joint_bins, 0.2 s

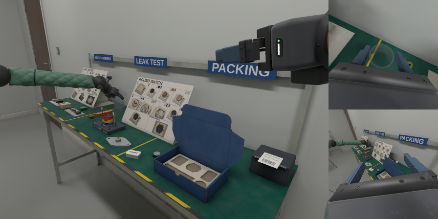R joints 29 35 34 125 -79 89 -22, 581 -451 437, 58 81 -11, 81 -56 15, 110. L joints 82 62 -90 83 -133 45 55, 994 599 93, 75 20 -64, 25 -97 0, 72. Torso joints 595. Base. Camera 255 -556 438, 69 65 -31, 69 -73 1

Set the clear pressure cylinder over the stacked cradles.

128 128 128 128 128 128 128 255 128 128 128 128 128 128 128 215 128 128 128 128
